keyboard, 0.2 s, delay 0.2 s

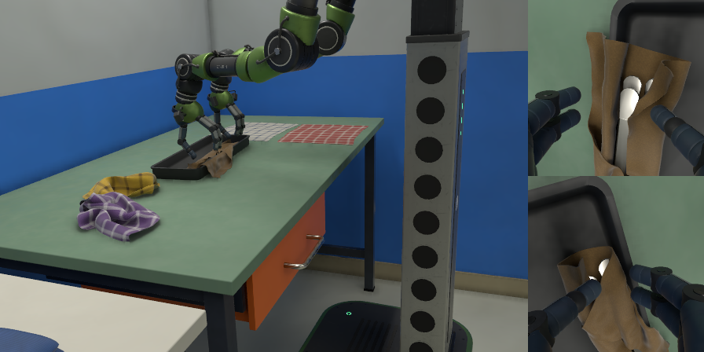R -123 342 1694, 30 94 -17, 81 -35 -47, 27, tips 0 -23 145, 12 21 147, -12 21 147. L -191 337 1450, 34 93 -12, -89 36 29, 65, tips 0 42 146, 12 -41 147, -12 -41 146. Base. Camera 1204, -1 28 96, 100 5 0

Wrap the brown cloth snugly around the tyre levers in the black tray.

R> a11 r1 s8 x1 L> a8 f2 s4
